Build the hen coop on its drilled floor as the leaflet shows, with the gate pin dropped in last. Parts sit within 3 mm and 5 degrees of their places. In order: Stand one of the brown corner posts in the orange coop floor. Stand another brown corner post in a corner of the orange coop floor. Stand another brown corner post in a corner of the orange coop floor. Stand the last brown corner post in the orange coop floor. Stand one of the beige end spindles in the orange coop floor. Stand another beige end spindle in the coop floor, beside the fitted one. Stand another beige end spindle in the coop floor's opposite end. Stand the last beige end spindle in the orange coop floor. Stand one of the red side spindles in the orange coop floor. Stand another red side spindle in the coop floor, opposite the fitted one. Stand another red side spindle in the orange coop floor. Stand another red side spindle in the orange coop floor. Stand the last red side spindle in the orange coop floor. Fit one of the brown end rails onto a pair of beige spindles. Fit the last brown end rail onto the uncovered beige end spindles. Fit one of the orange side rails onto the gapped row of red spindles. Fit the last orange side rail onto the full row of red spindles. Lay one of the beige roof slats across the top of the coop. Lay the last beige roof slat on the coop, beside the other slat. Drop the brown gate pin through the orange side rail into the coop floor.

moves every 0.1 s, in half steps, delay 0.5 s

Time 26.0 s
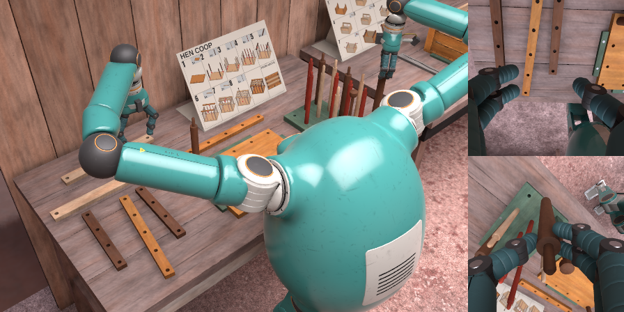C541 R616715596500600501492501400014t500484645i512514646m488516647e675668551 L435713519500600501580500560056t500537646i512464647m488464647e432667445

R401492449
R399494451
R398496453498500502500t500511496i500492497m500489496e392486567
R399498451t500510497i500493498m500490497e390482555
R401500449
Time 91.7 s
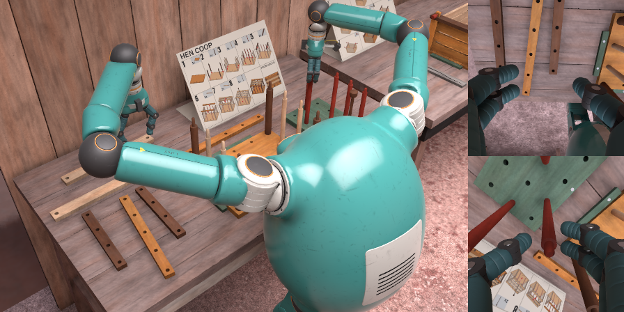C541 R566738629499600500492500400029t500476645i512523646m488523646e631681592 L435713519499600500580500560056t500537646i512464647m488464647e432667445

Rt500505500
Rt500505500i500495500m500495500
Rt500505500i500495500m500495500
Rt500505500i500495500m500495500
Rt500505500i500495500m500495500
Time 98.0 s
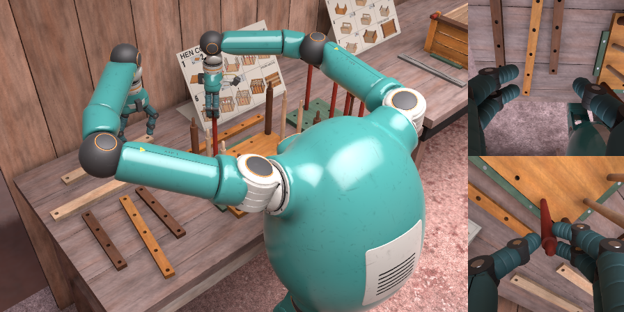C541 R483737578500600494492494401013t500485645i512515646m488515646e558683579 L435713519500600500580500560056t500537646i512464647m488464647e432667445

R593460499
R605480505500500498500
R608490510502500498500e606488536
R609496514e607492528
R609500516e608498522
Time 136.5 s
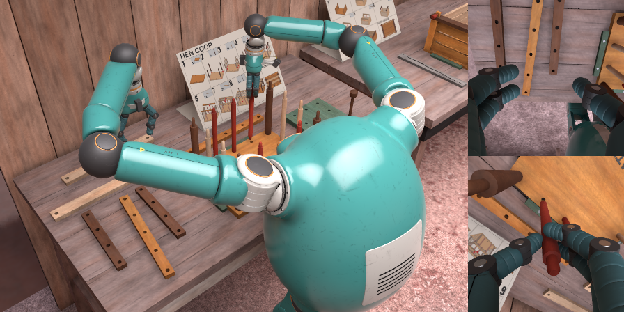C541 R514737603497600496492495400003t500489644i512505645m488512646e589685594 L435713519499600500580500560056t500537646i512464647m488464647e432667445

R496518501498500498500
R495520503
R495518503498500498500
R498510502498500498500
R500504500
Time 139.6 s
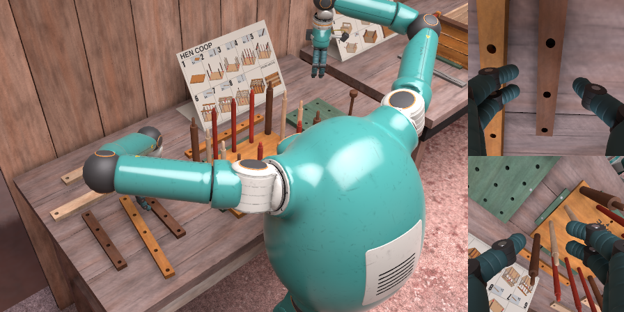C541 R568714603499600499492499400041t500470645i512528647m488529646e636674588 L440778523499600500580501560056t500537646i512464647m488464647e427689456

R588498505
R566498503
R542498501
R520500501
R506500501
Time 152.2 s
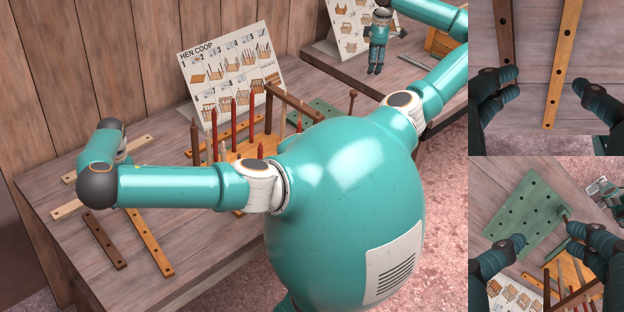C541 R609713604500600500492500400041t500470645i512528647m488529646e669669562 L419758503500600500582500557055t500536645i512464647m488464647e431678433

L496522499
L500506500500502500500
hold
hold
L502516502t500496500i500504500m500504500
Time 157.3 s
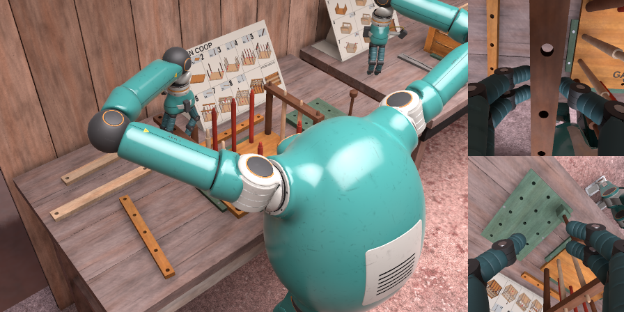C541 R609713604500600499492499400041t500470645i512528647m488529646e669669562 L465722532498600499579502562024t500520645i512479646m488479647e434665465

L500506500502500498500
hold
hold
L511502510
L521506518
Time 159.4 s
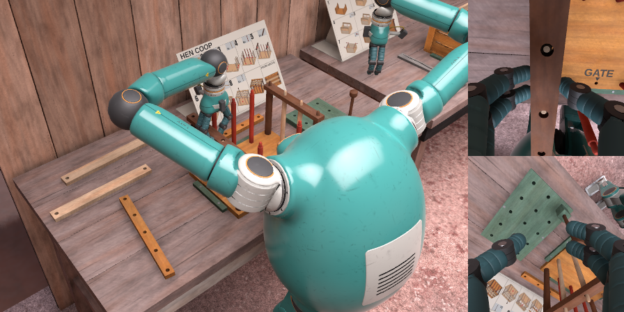C541 R609713604500600500492500400041t500470645i512528647m488529646e669669562 L486732544499600499578501562024t500520645i512479646m488479647e439668486

L500504500
hold
hold
L500502500t500488496i500509497m500510497
L500500500t500501500i500501500m500501500
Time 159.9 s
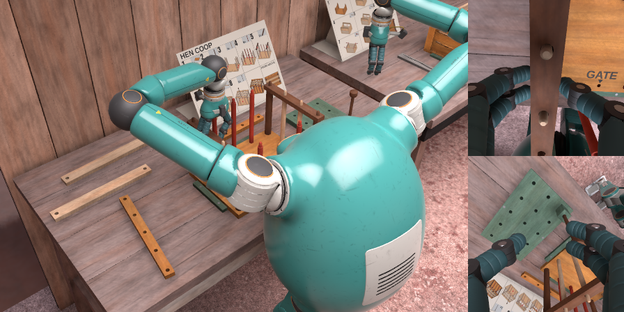C541 R609713604500600499492499400041t500470645i512528647m488529646e669670562 L486737543499600498578502562024t500520645i512479646m488479646e439670487

Lt500501500i500499500m500499500
L500498500t500502500i500497500m500497500
L500484500t500503500i500496500m500496500
L498466498t500508500i500492500m500492500
L491446490500502500500t500513500i500488500m500488500
L483440481
L468456462500502500500i500494500
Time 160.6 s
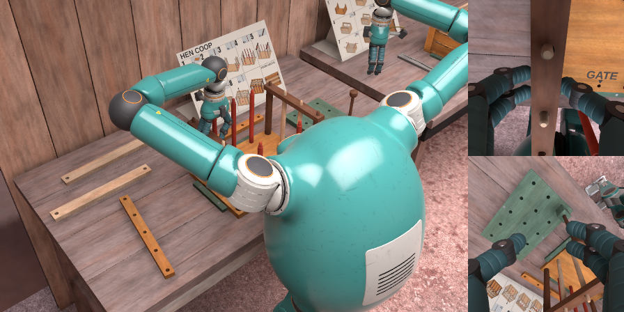C541 R609713604500600499492499400041t500470645i512528647m488529646e669670562 L486737544499600499578502562027t500523645i512478646m488478647e439670487

L452482445500504500500
L440510435
L434532430500504500500e475514409
L434550432498506500500e479518409
L437558439
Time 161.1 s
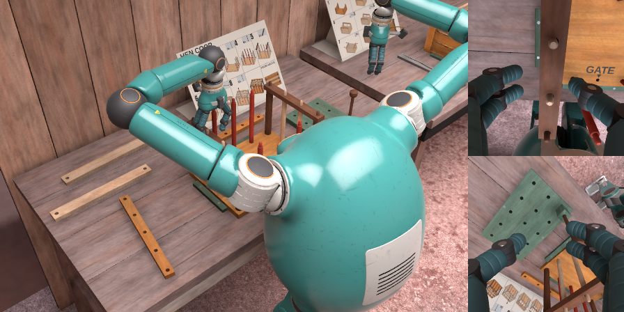C541 R609713604500600500492500400041t500470645i512528647m488529646e669669562 L484727542499600499579502561050t500534645i512467647m488467647e439666483

L437566441498504500500
L436566443500506500500
L438566443500506500500
L440566444500506502500
L440566444500504502500
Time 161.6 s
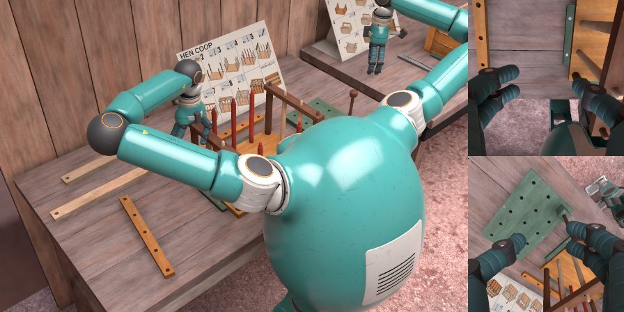C541 R609713604500600500492500400041t500470645i512528647m488529646e669669562 L469730525499600499581501558055t500536645i512465647m488464647e432668460

L440568444500504500500
L442572446500504500500
L447578451500504500500
L460580461500504500500
L470578473500504500500
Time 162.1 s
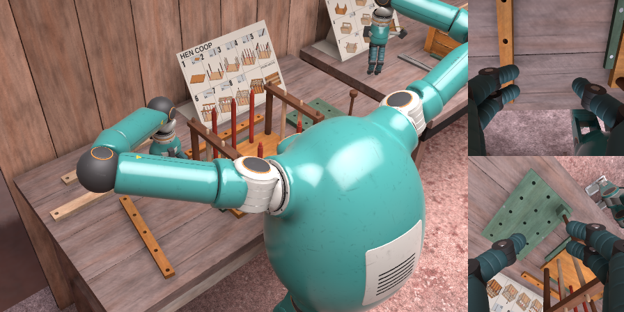C541 R609713604500600500492500400041t500470645i512528647m488529646e669669562 L452748510500600499584501554055t500536645i512465647m488464647e431675440

L484562485e495512507
L493542493502502502500
L500520500
hold
L500500500
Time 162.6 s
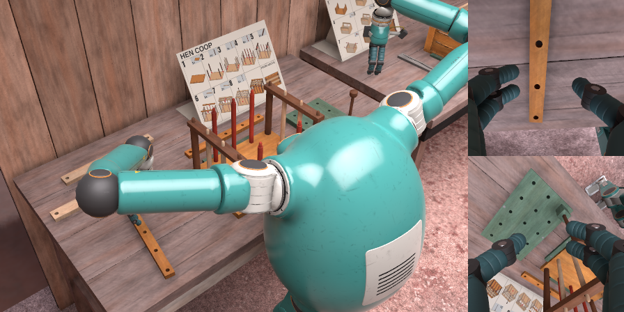C541 R609713604500600500492500400041t500470645i512528647m488529646e669669562 L438768497501600499586500551055t500536645i512465647m488464647e432679429

hold
hold
hold
L499514504t500495500i500505500m500505500
L499530506
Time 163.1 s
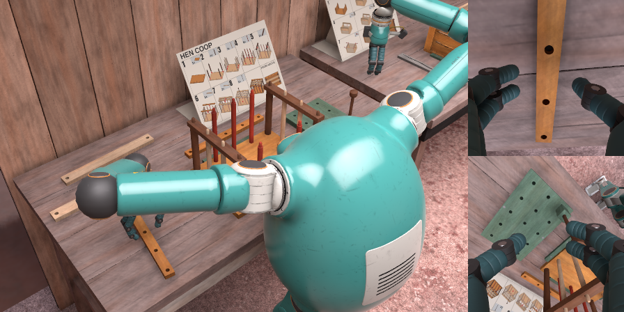C541 R609713604500600500492500400041t500470645i512528647m488529646e669669562 L436778494500600500587500550055t500536645i512465647m488464647e431682431

L499538508498498500500t500495500i500505500m500505500
L499538506t500495500i500505500m500505500
L499534504t500495500i500505500m500505500
L502526500t500495500i500505500m500505500
L502514500t500495500i500505500m500505500
Lt500495500i500505500m500505500
Lt500495500i500505500m500505500
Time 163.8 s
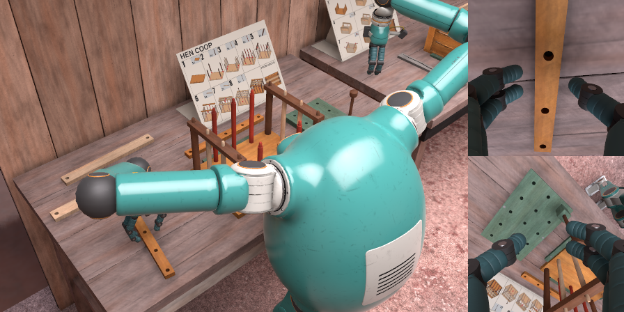C541 R609713604500600500492500400041t500470645i512528647m488529646e669669562 L436784495500600499586500550046t500532645i512469647m488469647e430684433

Lt500495500i500505500m500505500
Lt500498500i500502500m500505500
Lt500495499i500504499m500504499
Lt500486495i500510497m500510497
L500498500t500478491i500517494m500516494
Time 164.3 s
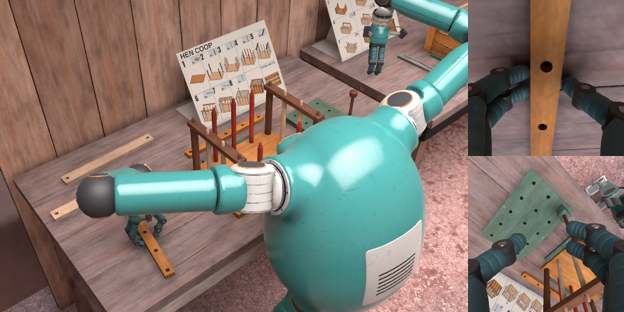C541 R609713604500600500492500400041t500470645i512528647m488529646e669669562 L436789496500600499586500550032t500524645i512476647m488476647e429687436

L500486500t500477489i500518493m500518493
L500470500t500477490i500519493m500519493
L500464500
L500468500
L500482500
hold
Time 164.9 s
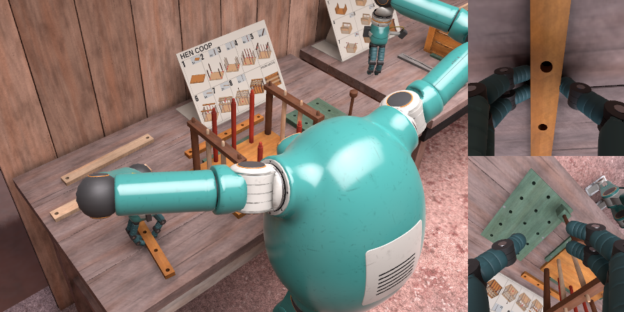C541 R609713604500600500492500400041t500470645i512528647m488529646e669669562 L436789496500600499586500550024t500520645i512479647m488479647e429687436

L500498500
hold
hold
hold
L500482500
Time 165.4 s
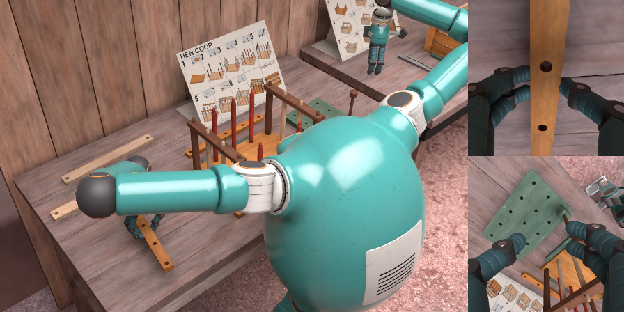C541 R609713604500600500492500400041t500470645i512528647m488529646e669669562 L436782496500600499586500550024t500520645i512479646m488479647e430684433

L502460502
L504432503502506500500
L508410503500514500500
L513396506500522500500
L520394511500526498500
L530396515500532498500
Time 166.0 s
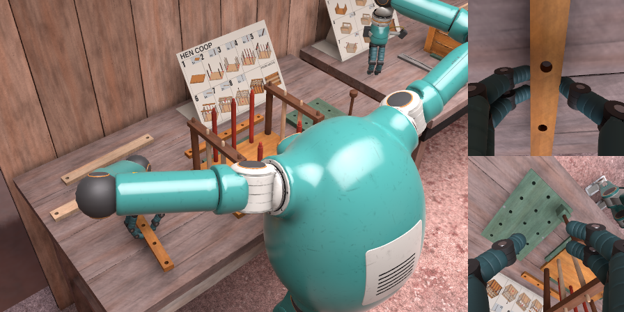C541 R609713604500600500492499400041t500470645i512528647m488529646e669669562 L436780496500600499586501550024t500520645i512479646m488479647e430683432

L539398521500536500500
L551406525500538500500
Re498500500 L560412530500538500500e497476530
L569422536500540498500
L574430541500542498500
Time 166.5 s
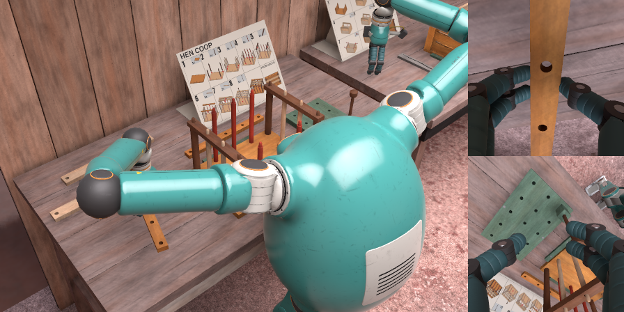C541 R609713604500600500492500400041t500470645i512528647m488529646e669669562 L439757497500600500593500537024t500520645i512479646m488479647e434676426

L580438544500544500500
L584442546502544500500
L589450549500542500500e501472591
L590460554500542500500e506472598
L592472558502542500500e513476604
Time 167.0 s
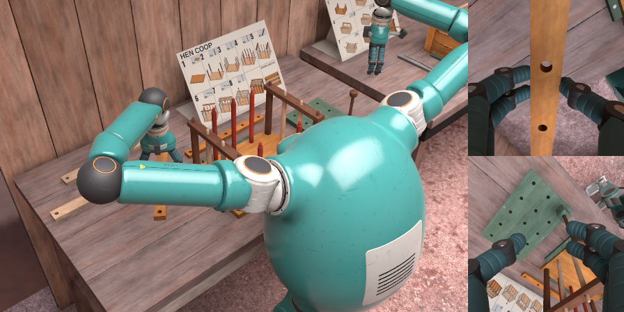C541 R609713604500600499492499400041t500470645i512528647m488529646e669669562 L453732504499600501600501502024t500520645i512479646m488479647e434670431

L591482560502540498500e521480605
L593488560500540498500e530484610
L593494560500538500500e538488612
L593500560502534500500e547492607
L593506560502530500500e554494600
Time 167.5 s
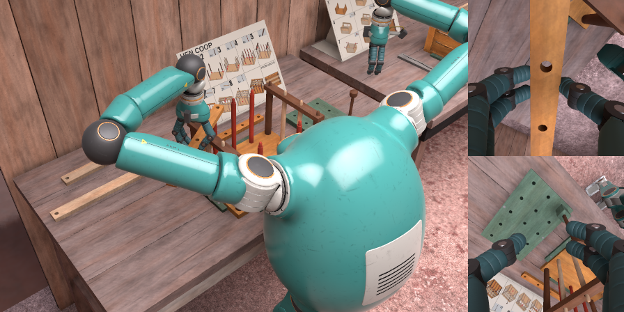C541 R609713604500600500492500400041t500470645i512528647m488529646e669669562 L476717516499600501593502462024t500520645i512479646m488479647e433663454

L594510558502526500500e561498595
L592518558500520498500e564502590
L585530553500512498500
L570540544
L544540528
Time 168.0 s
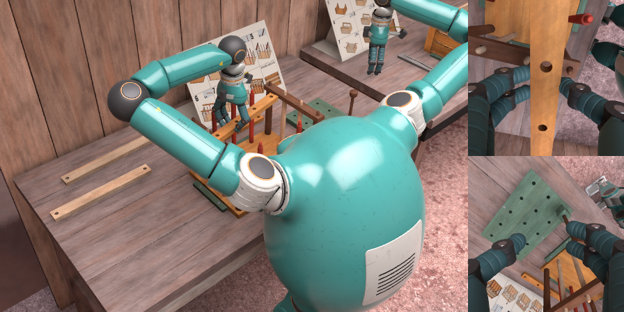C541 R609713604500600499492499400041t500470645i512528647m488529646e669669562 L501715532499600502573502432024t500520645i512479646m488479647e443659484

L520536511
L506522503
hold
hold
hold
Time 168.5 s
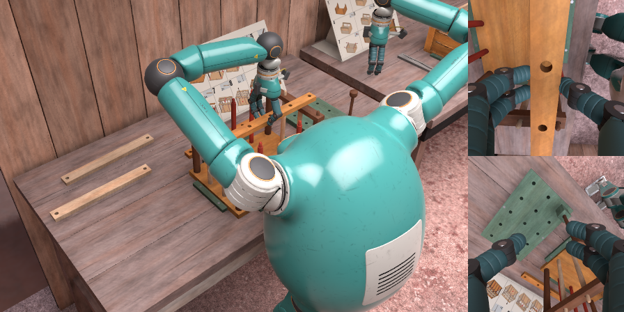C541 R609713605500600500492500400041t500470645i512528647m488529646e669669562 L525722548499600502562502422024t500520645i512479646m488479647e461662509

L506502489502500500500
L513504480
L518506477
L518508479
L511512486
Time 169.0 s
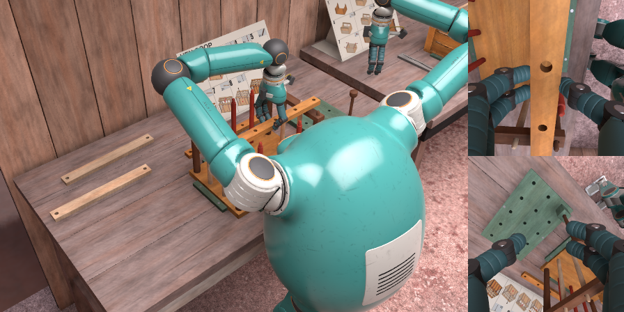C541 R609713604500600500492500400041t500470645i512528647m488529646e669669562 L526726548499600502562502422024t500520645i512479646m488479647e461663510

L503512494
L500514500
L500516500
L500518500
L500518500
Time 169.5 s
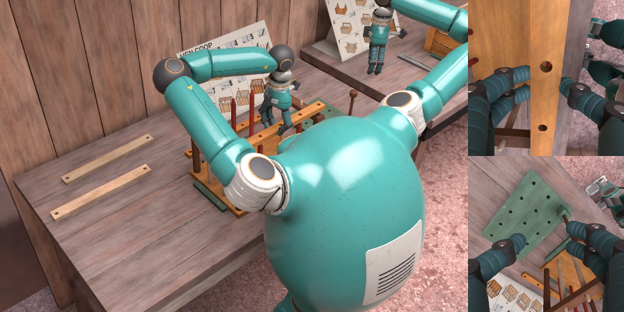C541 R609713604500600500492500400041t500470645i512528647m488529646e669669562 L530728543499600503562503422024t500520645i512479646m488479647e462663511

L500512500
hold
hold
L500502500500498502500t500483494i500515495m500515495
L500500500t500494499i500505499m500505499
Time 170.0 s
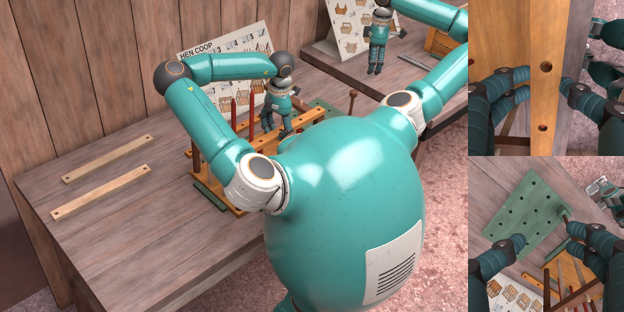C541 R609713604500600500492500400041t500470645i512528647m488529646e669669562 L530732543499600503562503422024t500520645i512479646m488479647e462665512

L500500500500500500500t500501500i500499500m500499500
L500498500t500502500i500498500m500498500
L498486500t500503500i500497500m500497500
L498468500t500504500i500496500m500496500e502478490
L498448500498500500500t500512500i500489500m500489500e503470484
L498436498496500497500t500512500i500489500m500489500e503470484
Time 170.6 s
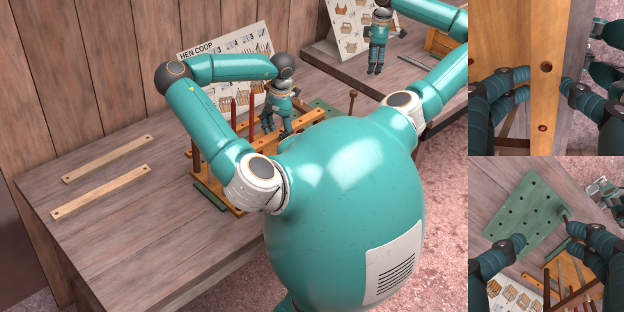C541 R609713604500600500492500400041t500470645i512528647m488529646e669669562 L530733543498600503563504422025t500521645i512479647m488479647e462665512

L500444500496500497500
L500464500
L502480502t500502500
hold
hold
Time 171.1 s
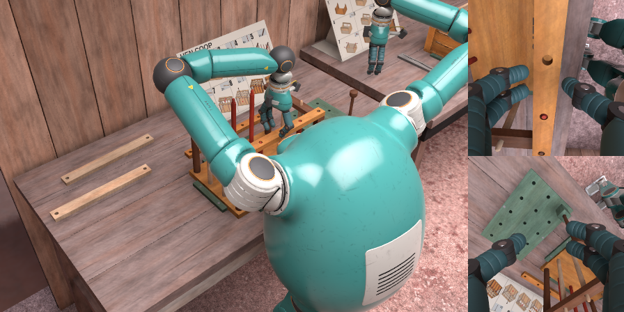C541 R609713604500600500492500400041t500470645i512528647m488529646e669669562 L530727543499600503562503422037t500527646i512473647m488473647e462662510

hold
B500501499
B501503491
B502507477
B505512461
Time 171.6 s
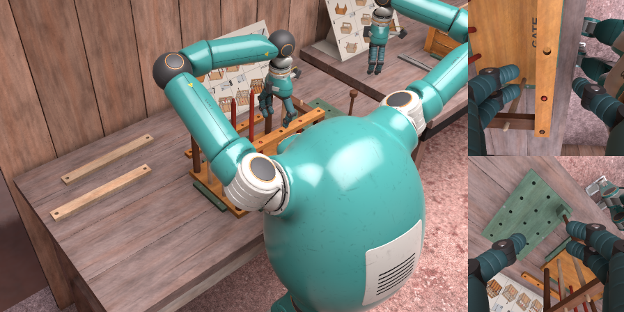C541 R609713604500600500492500400041t500470645i512528647m488529646e669669562 L530718543500600501562501422055t500536646i512465647m488465647e463658509

B507517447
B508520437
B509521431
B509521430
B509520434
B507518443
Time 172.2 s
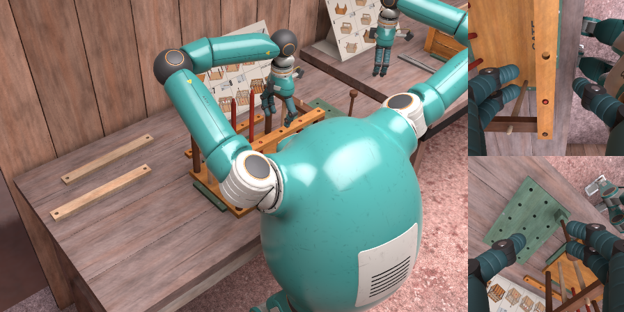C541 R614713600500600500486499401041t500470645i512528647m488529646e671669554 L532718544500600501557501418055t500536646i512465647m488465647e462658514

B506514454
B504509469
B502504485
hold
hold
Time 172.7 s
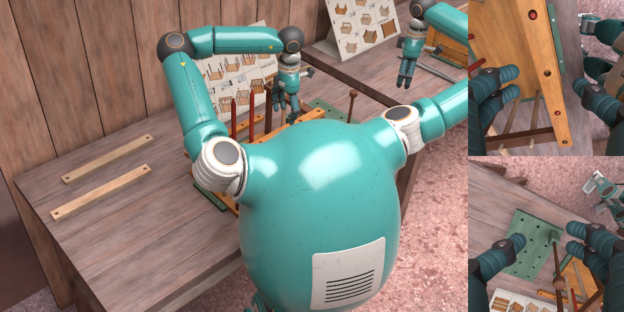C541 R631713582500600500462500408041t500470645i512528647m488529646e675669523 L537718548500600501535501406055t500536646i512465647m488465647e463658536

hold
hold
L490500513
L477498529
L461498550
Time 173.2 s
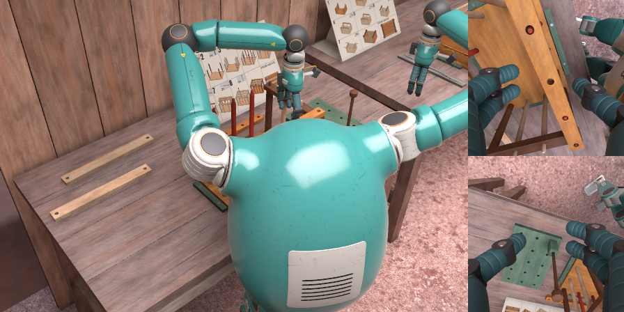C541 R636713574500600500453500412041t500470645i512528647m488529646e674669511 L539718550500600501526501403055t500536646i512465647m488465647e464658545

L448498566
L439498577500498500500
L436496583500494500500
L435496585500490502500e473510493
L436500583500488502500e481508495
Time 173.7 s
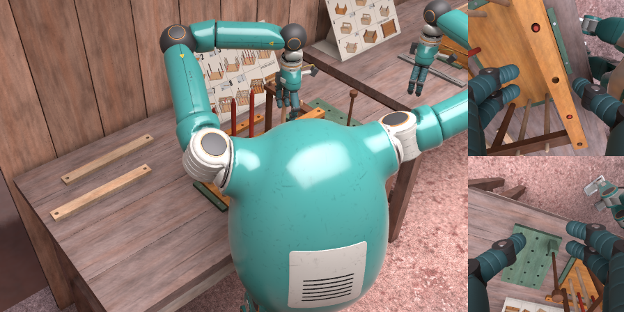C541 R636713574500600500453500412041t500470645i512528647m488529646e674669511 L537718553500600501526501403055t500536646i512465647m488465647e462659545

L438502583500486502500
L436506583502484500500
L434512582502484500500
L432516578500484500500
L433526572500482502500
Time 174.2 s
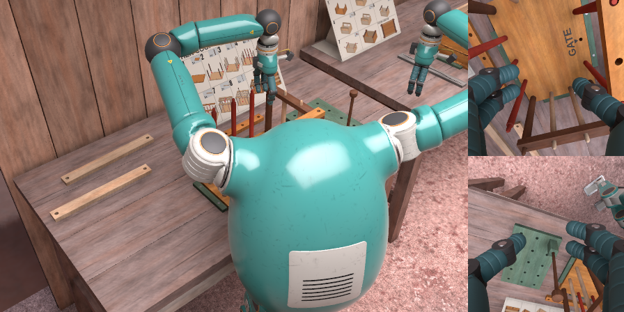C541 R636713574500600500453500412041t500470645i512528647m488529646e674669511 L522717573500600501530501405055t500536646i512465647m488465647e453664544

L434536566502482502500
L442550555502484500500
L455566541500486500500
L467584529500486502500
L476596520502486502500
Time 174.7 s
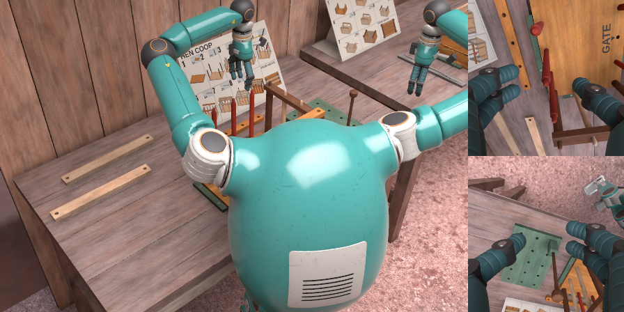C541 R636713574500600500453500412041t500470645i512528647m488529646e674669511 L504719596500600500543500410055t500536646i512465647m488465647e450669544

L484602513502486500500
L488604510502488500500e497544506
L493604507
L495602503500498500500
L498598502
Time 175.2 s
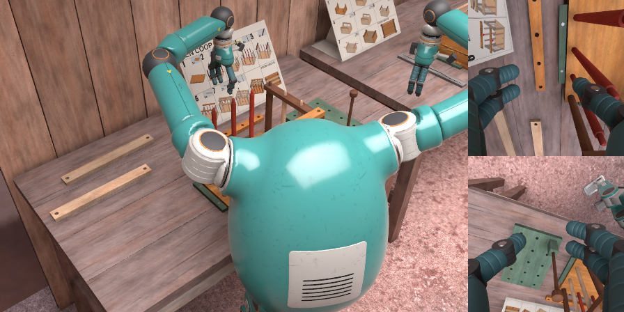C541 R636713574500600500453500412041t500470645i512528647m488529646e674669511 L491734609500600500556500417055t500536646i512465647m488465647e449678547

L498590502
L498568500
L498544500
L500520500
hold
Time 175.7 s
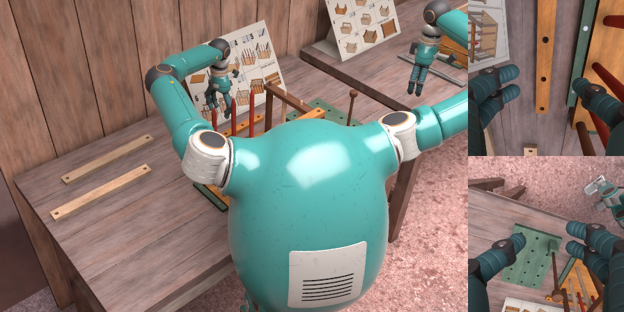C541 R636713574500600500453500412041t500470645i512528647m488529646e674669511 L488762612499600500563501422055t500536646i512465647m488465647e449692549

hold
hold
L502516502t500495500i500505500m500505500
L503530505
L503540505t500495500i500505500m500505500
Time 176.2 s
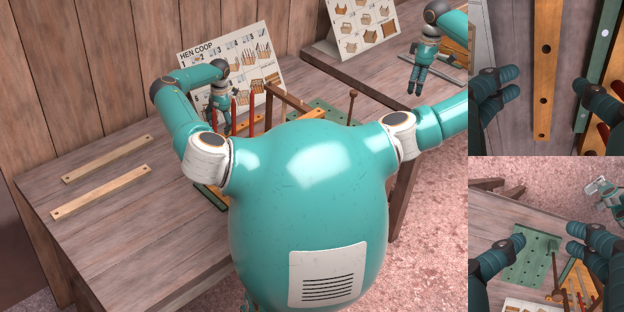C541 R636713574500600500453500412041t500470645i512528647m488529646e674669511 L487778612499600500563501422055t500536646i512465647m488465647e451700549

L503538507502500498500t500495500i500506500m500506500
L502534502t500495500i500506500m500506500
L500526500t500495500i500506500m500506500
L502514500t500495500i500506500m500506500
Lt500495500i500506500m500506500
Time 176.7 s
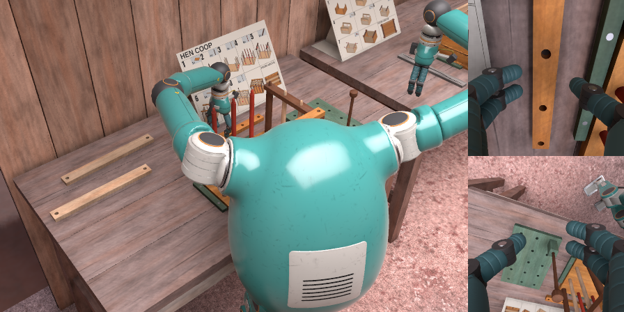C541 R636713574500600500453499412041t500470645i512528647m488529646e674669511 L488782613500600500563500422047t500533646i512468647m488468647e452702550

Lt500495500i500506500m500506500
L498500500t500495500i500506500m500506500
Lt500496499i500504499m500504499
Lt500487495i500510496m500510496
Lt500478491i500516494m500516494
